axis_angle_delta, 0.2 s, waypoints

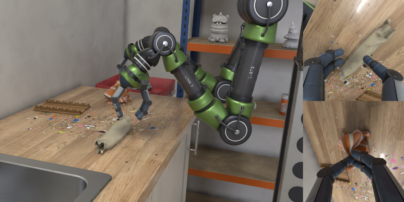R 600 -40 1020, 38 0 -93, -93 0 -38, 0, tips 0 -8 145, 12 5 148, -12 4 146. L 429 351 1002, 10 0 -99, 81 58 8, 42, tips 0 30 145, 12 -29 147, -12 -29 147. Base. Camera 76 1323 1330, 27 -92 -27, -95 -29 5

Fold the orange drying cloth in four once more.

right position: -2.3 0.0 -1.6; rotation: 0.23 -0.97 -0.02 1.2; thumb: 0.0 0.5 -0.2; index: 0.0 -0.6 -0.3; middle: 0.0 -0.4 -0.2
left position: 0.0 0.0 0.0; gripper: 4.2; index: 0.0 0.0 0.0; middle: 0.0 0.0 0.0
base: 0.0 0.0 0.0
